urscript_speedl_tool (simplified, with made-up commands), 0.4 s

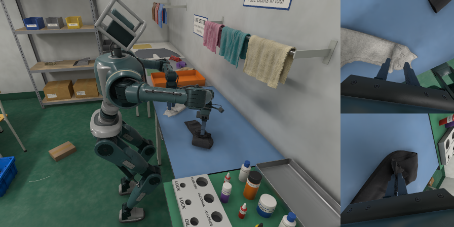R 175 640 854, -13 82 -56, -18 -57 -80, 5. L 6 628 1121, 0 100 0, -55 0 -83, 37. Base. Camera 1472, 0 52 86, 100 0 0

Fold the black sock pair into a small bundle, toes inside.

right: speedl(in_tool([0.000, 0.001, 0.001, -0.02, 0.01, 0.01]), a=5)
right: rq_move(205)
left: speedl(in_tool([0.000, 0.000, 0.000, 0.00, 0.00, 0.00]), a=5)
left: rq_move(170)
set_base([0.000, 0.000, 0.000])
